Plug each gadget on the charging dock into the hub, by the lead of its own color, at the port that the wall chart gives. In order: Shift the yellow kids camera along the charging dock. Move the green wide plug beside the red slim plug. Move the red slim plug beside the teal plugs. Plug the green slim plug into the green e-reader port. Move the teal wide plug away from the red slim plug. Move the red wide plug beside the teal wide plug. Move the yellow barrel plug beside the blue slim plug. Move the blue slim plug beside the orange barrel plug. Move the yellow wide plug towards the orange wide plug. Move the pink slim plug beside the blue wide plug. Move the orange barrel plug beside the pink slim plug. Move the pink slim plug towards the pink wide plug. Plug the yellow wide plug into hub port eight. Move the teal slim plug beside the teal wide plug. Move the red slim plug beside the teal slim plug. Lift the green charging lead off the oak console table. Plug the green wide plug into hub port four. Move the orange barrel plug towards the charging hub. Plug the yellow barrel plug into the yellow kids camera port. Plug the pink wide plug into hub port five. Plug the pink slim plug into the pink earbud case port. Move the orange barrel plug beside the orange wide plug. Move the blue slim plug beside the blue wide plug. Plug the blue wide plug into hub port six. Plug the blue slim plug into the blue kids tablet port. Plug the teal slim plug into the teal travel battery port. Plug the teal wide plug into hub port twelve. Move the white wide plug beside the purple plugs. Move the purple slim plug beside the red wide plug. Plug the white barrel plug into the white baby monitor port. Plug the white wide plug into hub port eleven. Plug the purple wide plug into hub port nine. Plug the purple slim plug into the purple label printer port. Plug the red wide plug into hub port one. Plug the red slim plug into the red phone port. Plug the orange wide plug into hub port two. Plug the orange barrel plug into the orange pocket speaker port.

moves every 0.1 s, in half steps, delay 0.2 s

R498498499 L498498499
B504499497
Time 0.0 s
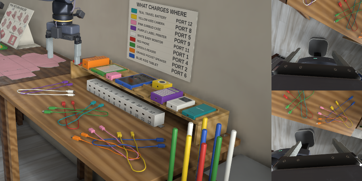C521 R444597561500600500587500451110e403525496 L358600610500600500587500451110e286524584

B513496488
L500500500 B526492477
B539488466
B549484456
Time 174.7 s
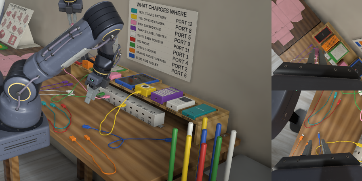C521 R464645589467594511532500595032e484553514 L427594717503593538600500491013e368531641

R498566499502486501500
R499544498502492501500
hold
hold
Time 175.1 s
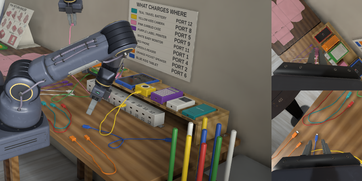C521 R463660592463593504511500599032e493566523 L427594716503593537600500491013e368531641

R498498499
hold
R496514499
R492534500
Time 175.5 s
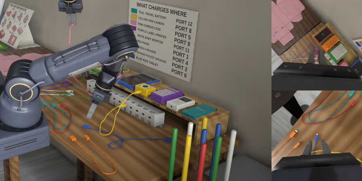C521 R464663592462593504510500599032e494568523 L427594716503593537600500491013e368531641

R488546499
R486544498
R488538499
R487532501
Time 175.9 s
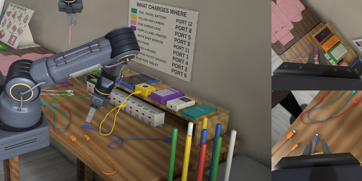C521 R462669592462592504510500599032e495571526 L427594717503593537600500491013e368531641

R490522499
R494508498
hold
R498498499500500500468
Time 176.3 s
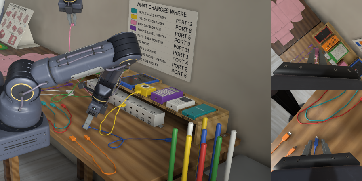C521 R460676592462593504510500599032e497575529 L427594717503593537600500491013e368531641

hold
hold
R501500498
hold
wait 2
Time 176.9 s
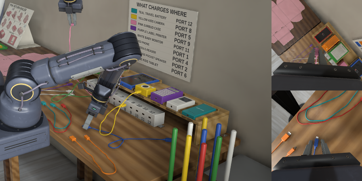C521 R460676593462593504510500599021e497575529 L427594717503593537600500491013e368531641

hold
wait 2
R494488478500512500500e496490476
R489476456500524500500
R487464434500532500500
